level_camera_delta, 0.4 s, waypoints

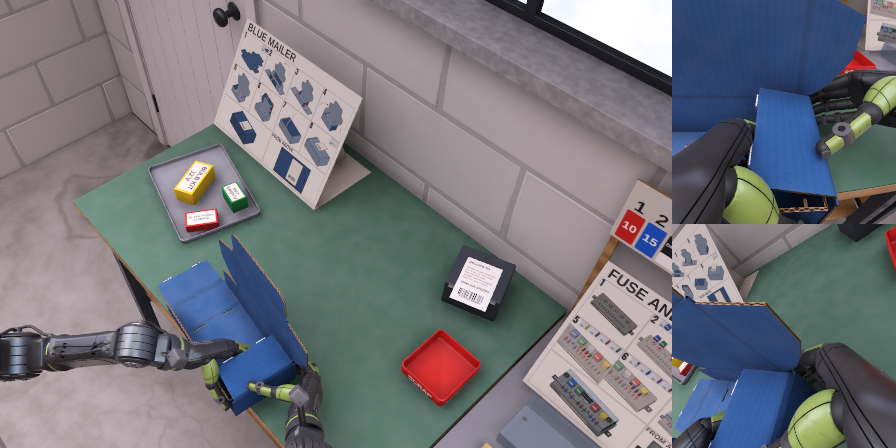R -115 1093 539, -72 36 59, 69 27 68, 91, tips 17 -7 125, 21 99 126, 4 100 125, -13 101 122, -27 99 105. L -181 1130 529, 47 78 -42, -64 -2 -76, 76, tips 15 -1 124, 21 -92 126, 4 -92 125, -13 -93 121, -28 -92 108. Base. Camera 2012, 0 77 64, 100 0 0

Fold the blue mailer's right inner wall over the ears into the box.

R496506500504500494481t499516502i500494501m500497500r500499500l500497501 L499507499497499503485t503492501i500500500m500500500r496506501l500500500 B500500500
